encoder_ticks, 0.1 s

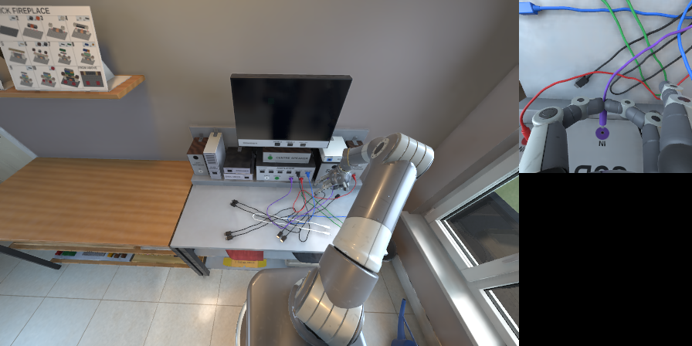R joints 40 56 16 83 -29 45 -116, 637 -311 91, 9 0 -100, 7 100 0, 0, tips 0 -14 158, 30 99 175, 0 7 160, -30 95 176. Torso joints 812. Base. Camera 20 153 921, 68 -3 -74, -4 -100 0
2504,2682,2232,2994,1718,2560,727,0,0,-14,158,30,99,175,0,7,160,-30,95,176,812,0,0,2048

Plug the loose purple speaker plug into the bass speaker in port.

2496,2699,2230,2967,1717,2565,728,0,0,-1,150,30,99,175,0,-13,147,-30,95,176,812,0,0,2048
